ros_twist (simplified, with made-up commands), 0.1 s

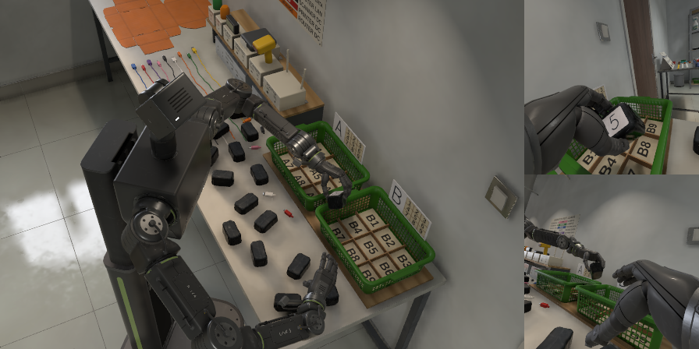R 480 -10 953, -25 79 -57, 42 61 67, 81, tips 13 -12 102, 17 91 103, 3 92 105, -10 92 101, -23 88 86. L 497 250 993, 33 -56 -76, -92 -2 -39, 42, tips 13 -10 104, 18 -64 106, 3 -65 106, -11 -65 102, -23 -63 92. Base. Camera 543 -971 2370, -16 66 -73, 97 25 1

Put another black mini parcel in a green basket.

right_twist: {linear: {x: 0.041, y: 0.008, z: -0.057}, angular: {x: -0.72, y: -0.64, z: 0.70}}
right_gripper: {position: 0.081}
right_thumb: {thumb_x: 0.000, thumb_y: 0.000, thumb_z: 0.000}
right_index: {index_x: 0.000, index_y: 0.000, index_z: 0.000}
right_middle: {middle_x: 0.000, middle_y: 0.000, middle_z: 0.000}
right_ring: {ring_x: 0.000, ring_y: 0.000, ring_z: 0.000}
right_little: {little_x: 0.000, little_y: 0.000, little_z: 0.000}
left_twist: {linear: {x: -0.082, y: 0.243, z: -0.048}, angular: {x: 0.43, y: 0.56, z: 0.75}}
left_gripper: {position: 0.027}
left_thumb: {thumb_x: 0.000, thumb_y: 0.000, thumb_z: 0.000}
left_index: {index_x: 0.000, index_y: 0.000, index_z: 0.000}
left_middle: {middle_x: 0.000, middle_y: 0.000, middle_z: 0.000}
left_ring: {ring_x: 0.000, ring_y: 0.000, ring_z: 0.000}
left_little: {little_x: 0.000, little_y: 0.000, little_z: 0.000}
cmd_vel: {linear: {x: 0.000, y: 0.000}, angular: {z: 0.00}}
